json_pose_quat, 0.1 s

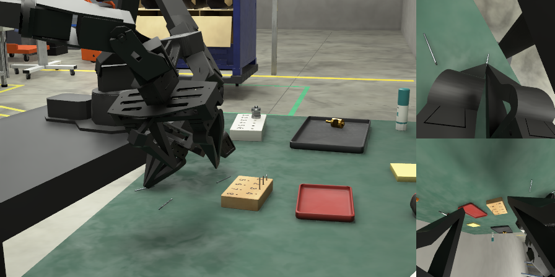R 493 -22 935, 21 48 -85, -98 12 -17, 66. L 337 130 832, -32 -48 -82, -84 54 2, 1. Camera 820 -691 1162, -40 88 -26, 91 41 -1
{"right": {"position": [0.493, -0.022, 0.935], "rotation": [0.248, -0.653, 0.707, 0.109], "gripper": 0.066}, "left": {"position": [0.337, 0.130, 0.832], "rotation": [0.268, 0.459, -0.836, 0.137], "gripper": 0.001}}

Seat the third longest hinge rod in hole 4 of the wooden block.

{"right": {"position": [0.492, -0.021, 0.935], "rotation": [0.249, -0.654, 0.706, 0.109]}, "left": {"position": [0.346, 0.130, 0.844], "rotation": [0.264, 0.461, -0.838, 0.126], "gripper": 0.000}}
